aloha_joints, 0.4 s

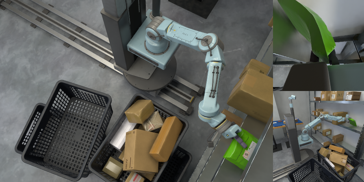R joints 7 56 -73 70 -26 -63 19, 715 -430 554, 95 -29 -9, 8 -3 100, 19. Torso joints 287. Base. Camera 477 -763 1661, -22 26 -94, 84 54 -5
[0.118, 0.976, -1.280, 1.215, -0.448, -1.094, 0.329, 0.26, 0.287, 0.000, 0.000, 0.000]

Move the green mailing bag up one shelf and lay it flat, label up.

[0.110, 1.017, -1.273, 1.268, -0.650, -1.145, 0.446, 0.20, 0.285, 0.000, 0.000, 0.000]
